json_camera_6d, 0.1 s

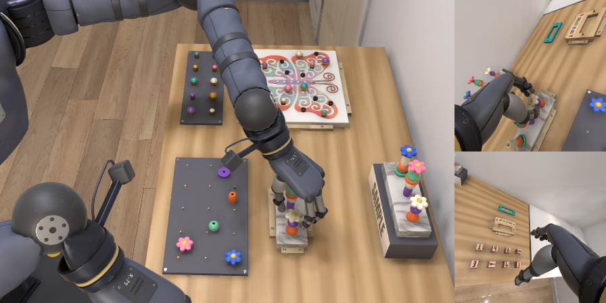R -80 222 676, 0 68 73, 91 31 -28, 96, tips 15 -12 123, 21 106 124, 4 106 125, -13 107 122, -28 104 102. L 125 115 1016, -1 68 73, -82 -42 39, 36, tips 15 -21 124, 24 -72 126, 6 -72 126, -10 -41 59, -22 -40 54. Camera 890, 0 -68 -73
{"right": {"position": [-0.080, 0.222, 0.676], "rotation": [0.414, -0.665, 0.622, 0.910, 0.305, -0.279], "gripper": 0.096, "thumb": [0.015, -0.012, 0.123], "index": [0.021, 0.106, 0.124], "middle": [0.004, 0.106, 0.125], "ring": [-0.013, 0.107, 0.122], "little": [-0.028, 0.104, 0.102]}, "left": {"position": [0.125, 0.115, 1.016], "rotation": [-0.572, 0.598, -0.561, -0.820, -0.422, 0.387], "gripper": 0.036, "thumb": [0.015, -0.021, 0.124], "index": [0.024, -0.072, 0.126], "middle": [0.006, -0.072, 0.126], "ring": [-0.010, -0.041, 0.059], "little": [-0.022, -0.040, 0.054]}}

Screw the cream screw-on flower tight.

{"right": {"position": [-0.080, 0.222, 0.677], "rotation": [0.413, -0.665, 0.622, 0.911, 0.305, -0.280], "gripper": 0.096, "thumb": [0.015, -0.012, 0.123], "index": [0.021, 0.106, 0.124], "middle": [0.004, 0.106, 0.125], "ring": [-0.013, 0.107, 0.122], "little": [-0.028, 0.104, 0.102]}, "left": {"position": [0.126, 0.116, 1.016], "rotation": [-0.156, 0.722, -0.674, -0.988, -0.119, 0.101], "gripper": 0.036, "thumb": [0.015, -0.021, 0.124], "index": [0.024, -0.072, 0.126], "middle": [0.006, -0.072, 0.125], "ring": [-0.010, -0.040, 0.064], "little": [-0.021, -0.040, 0.056]}}
